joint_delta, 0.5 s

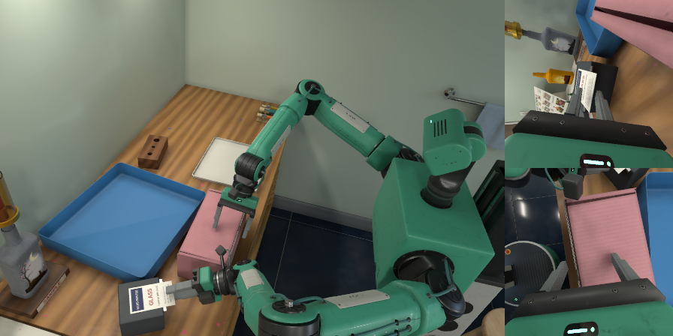R joints 109 24 -111 102 -74 50 -17, 580 24 118, 12 41 -90, 99 -4 11, 86. L joints 112 36 -139 117 -164 77 42, 677 261 81, 90 26 -35, -31 -16 -94, 26. Torso joints 485. Base. Camera 452 813 995, 9 -78 -62, -97 -20 11

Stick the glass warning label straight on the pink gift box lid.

R497499500498504503498499 L504495490490497483505500
